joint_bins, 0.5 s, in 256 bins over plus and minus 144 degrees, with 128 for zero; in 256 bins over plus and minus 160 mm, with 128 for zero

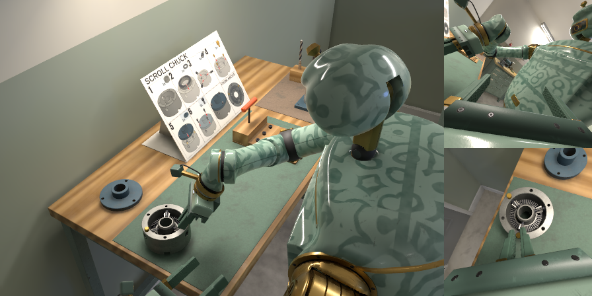R joints 48 28 -59 123 68 -114 -97, 449 -68 81, 46 20 -86, 41 -91 1, 11. L joints 24 48 -41 106 -57 91 -94, 300 109 175, -41 -89 21, -75 46 47, 110. Torso joints 343. Base. Camera 51 568 897, 32 -72 -62, -92 -39 -2

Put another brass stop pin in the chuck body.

128 128 128 128 127 129 127 55 128 128 128 128 128 128 128 255 128 128 128 128
